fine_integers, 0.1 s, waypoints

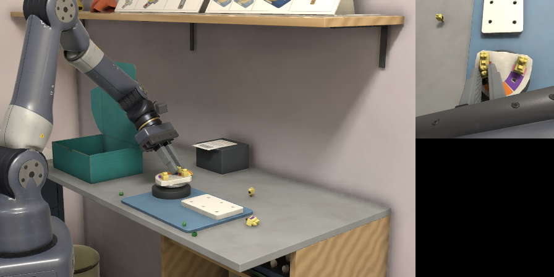R 454 107 72, 40 -50 -77, -78 -63 1, 13. Camera 72 -1333 480, 30 93 -22, 95 -31 0
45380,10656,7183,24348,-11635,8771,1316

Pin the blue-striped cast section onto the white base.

45414,10537,7238,24202,-11638,8694,340
